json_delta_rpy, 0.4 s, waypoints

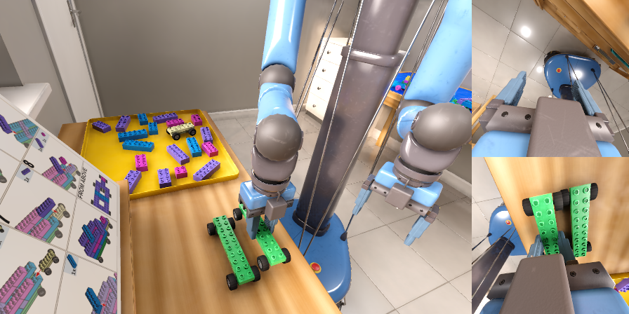R 477 83 59, 0 0 -100, 92 -40 0, 30. L 296 261 94, 0 0 -100, 0 -100 0, 94. Base. Camera 773 262 472, -61 -55 -57, -70 71 7

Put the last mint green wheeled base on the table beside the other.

{"right": {"position": {"x": 0.5, "y": 0.3, "z": -23.5}, "rotation": {"roll": 0.1, "pitch": -0.1, "yaw": 0.0}, "grip": 0.00}, "left": {"position": {"x": 0.0, "y": -0.1, "z": 0.0}}, "base": {"forward": 0.1, "left": 0.1, "turn_left": 0.0}}
